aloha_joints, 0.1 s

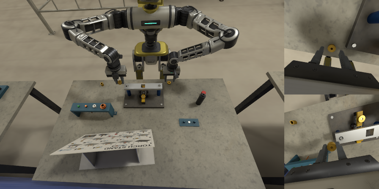R joints 107 48 -108 110 -82 81 -121, 418 -194 175, 0 0 -100, -2 100 0, 28. L joints 91 41 -119 129 -107 68 91, 301 138 44, 0 0 -100, 0 -100 0, 50. Torso joints 466. Base. Camera 915 9 800, -54 -8 -84, -4 100 -7
[1.597, 0.714, -2.070, 2.250, -1.875, 1.185, 1.590, 0.45, 1.860, 0.837, -1.882, 1.920, -1.423, 1.415, -2.117, 0.26, 0.466, 0.000, 0.000, 0.000]

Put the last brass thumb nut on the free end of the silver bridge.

[1.593, 0.711, -2.072, 2.246, -1.879, 1.183, 1.589, 0.45, 1.858, 0.777, -1.870, 1.914, -1.410, 1.419, -2.501, 0.00, 0.468, 0.000, 0.000, 0.000]
